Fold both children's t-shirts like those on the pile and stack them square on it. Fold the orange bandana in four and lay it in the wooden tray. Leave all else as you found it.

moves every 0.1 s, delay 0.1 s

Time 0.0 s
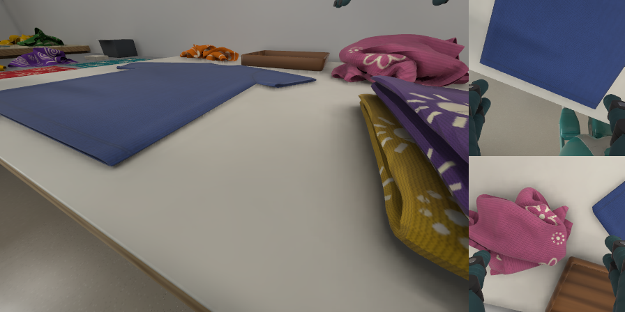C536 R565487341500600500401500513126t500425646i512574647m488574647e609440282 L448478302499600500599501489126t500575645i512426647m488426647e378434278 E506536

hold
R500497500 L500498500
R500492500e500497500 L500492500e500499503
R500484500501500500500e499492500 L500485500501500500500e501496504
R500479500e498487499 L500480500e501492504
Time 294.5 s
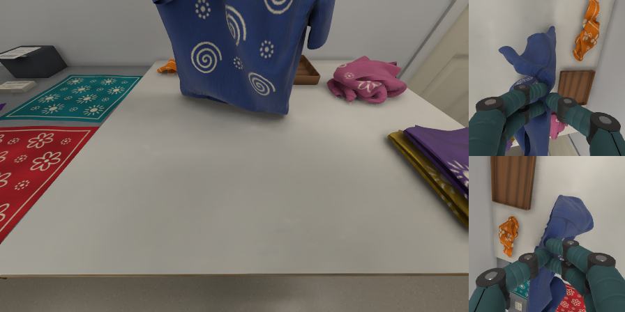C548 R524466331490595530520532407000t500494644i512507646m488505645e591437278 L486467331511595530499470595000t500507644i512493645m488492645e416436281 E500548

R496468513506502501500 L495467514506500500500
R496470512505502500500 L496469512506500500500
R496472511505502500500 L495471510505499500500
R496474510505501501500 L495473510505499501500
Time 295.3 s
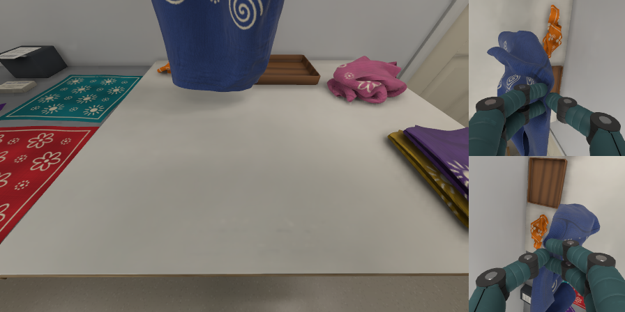C548 R521442341490589544516545412000t500494644i512507646m488505645e581425277 L482442341510589544499456590000t500507644i512493645m488492645e420425278 E500548

R498481506503501500500 L497481506503499500500
R498489503502501500500 L498488503502500500500
R499497501 L499496501501500500500
hold
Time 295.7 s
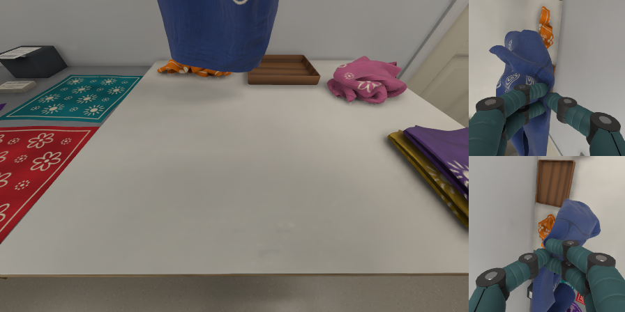C548 R520435343490588547514548413000t500494644i512507646m488505645e577421276 L481435343510588547498453588000t500507644i512493645m488492645e423421277 E500548

hold
hold
hold
E500497
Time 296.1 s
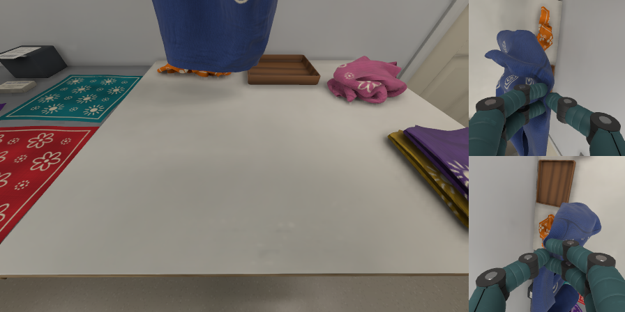C548 R520435343490588547514548413000t500494644i512507646m488505645e577421276 L481435343510588547498453588000t500507644i512493645m488492645e422421277 E500548

E500479
E500449
E500416
E500395
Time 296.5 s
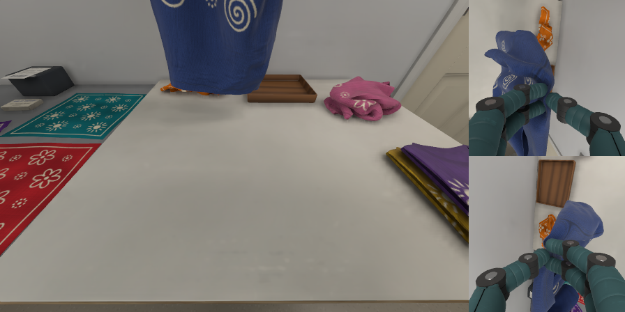C541 R520438341490588547514548413000t500494644i512507646m488505645e577424275 L481438342510588547498453588000t500507644i512493645m488492645e422424276 E500541

E500392
E500409
E500441
hold
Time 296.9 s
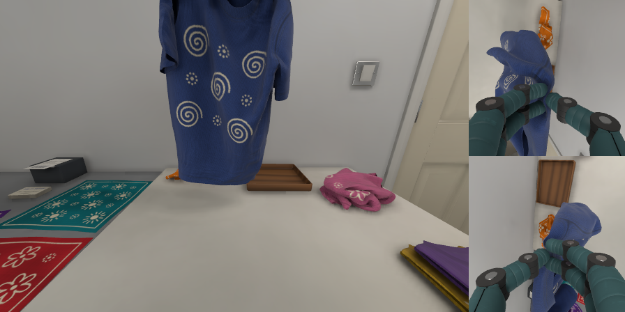C516 R520449340490588547514548413000t500494644i512507646m488505645e577435273 L481448340510588547498453588000t500507644i512493645m488492645e422434274 E500516

hold
hold
hold
hold
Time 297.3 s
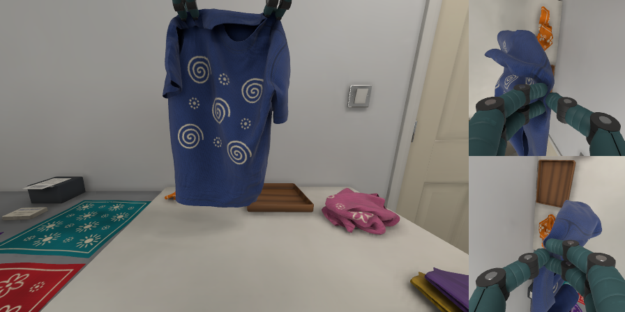C512 R520450340490588547514548413000t500494644i512507646m488505645e577436273 L481450340510588547498453588000t500507644i512493645m488492645e422436274 E500512

hold
hold
hold
hold
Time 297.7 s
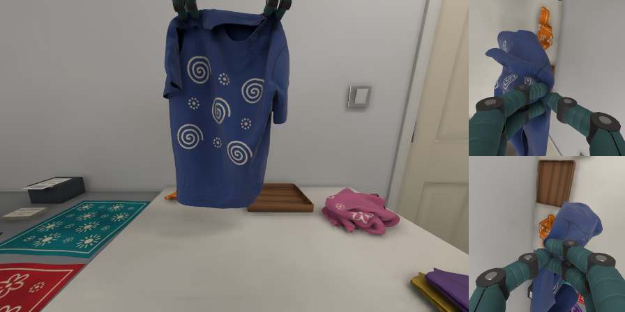C512 R520450340490588547514548413000t500494644i512507646m488505645e577436273 L481450340510588547498453588000t500507644i512493645m488492645e422436274 E500512

R499500514502500500500 L499500513502501501500
R497500528504500500500 L497501527504503502500
R496502532504500500500 L496502532505503502500
R496501530505500500500 L495501530505503502500
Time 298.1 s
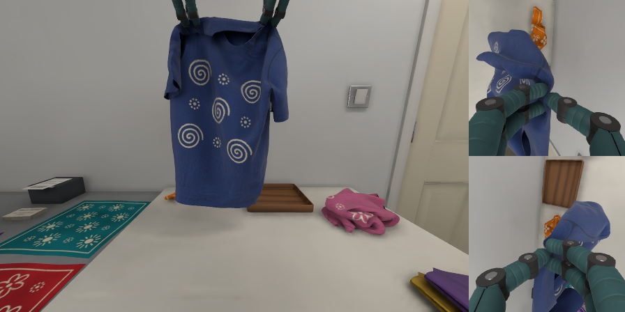C512 R519450348490586550514551415000t500494644i512507646m488505645e573437274 L480450348510586550501450586000t500507644i512493645m488492645e425437275 E500512

R497500526505500500500 L496501526506503503500
R497501523505500500500 L497501524506503503500
R497503522506501500500 L497502523506503503500
R498504520506501500500 L497503520506503503500
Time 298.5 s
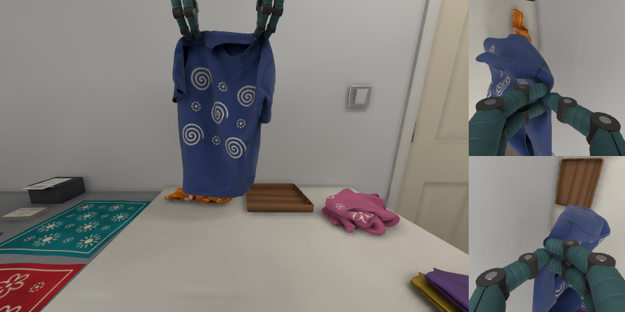C512 R518451359491582556514557419000t500494644i512507646m488505645e566438276 L479451360510582556507443582000t500507644i512493645m488492645e430438277 E500512

R498503516506500501500 L497504516507504503500
R498503511505500501500 L498504511506504502500
R499506505504500500500 L499505505504505503500
R499510501 L500508500502506505500
